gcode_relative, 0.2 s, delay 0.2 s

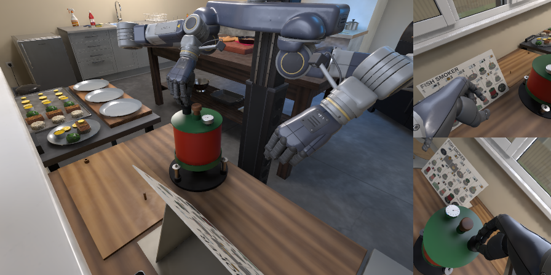R 340 -19 277, 0 0 -100, 94 34 -1, 3, tips 15 38 124, 24 56 126, 7 56 125, -10 41 66, -21 39 59. L 367 349 281, -8 -37 -93, -98 20 0, 10, tips 15 -29 125, 16 -65 126, 6 -43 74, -10 -40 66, -22 -39 60. Base. Camera 741 526 582, -56 -61 -56, -74 67 0

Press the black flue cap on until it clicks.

T1 G91 G1 X-0.4 Y-0.3 Z-5.9 A0.1 B0.1 C0.0 S2.9
T2 G91 G1 X-0.4 Y-0.1 Z0.2 A0.0 B0.0 C0.0 S10.7
